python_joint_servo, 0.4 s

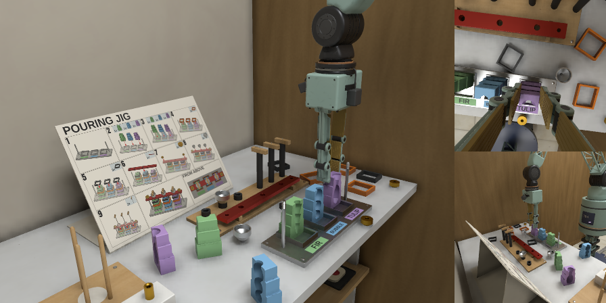R joints 6 40 114 0 26 -6, 728 -78 111, 0 0 -100, 0 -100 0, 38. Torso joints 157. Camera 323 697 456, 66 -68 -32, -72 -69 -3
arm.servo_j([0.111, 0.702, 1.983, -0.003, 0.457, -0.107])
arm.gripper.move(0.038)
torso.move(0.157)

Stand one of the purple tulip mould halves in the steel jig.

arm.servo_j([0.111, 0.708, 1.984, -0.003, 0.449, -0.107])
arm.gripper.move(0.029)
